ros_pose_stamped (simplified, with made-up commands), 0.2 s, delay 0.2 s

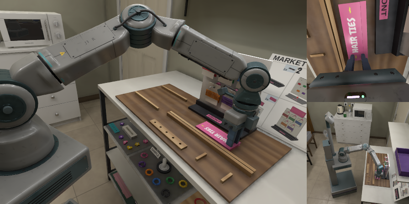R 461 -472 34, 1 0 -100, 91 -42 1, 21. Base. Camera -79 -477 409, 76 45 -47, 53 -85 5
pose: {position: {x: 0.4615, y: -0.4718, z: 0.0336}, orientation: {x: 0.842, y: 0.540, z: 0.004, w: 0.002}}
gripper: {position: 0.0207}
base: {forward: 0.0000, left: 0.0000, turn_left: 0.000}

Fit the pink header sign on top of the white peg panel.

pose: {position: {x: 0.4666, y: -0.4850, z: 0.0315}, orientation: {x: 0.841, y: 0.541, z: 0.005, w: 0.002}}
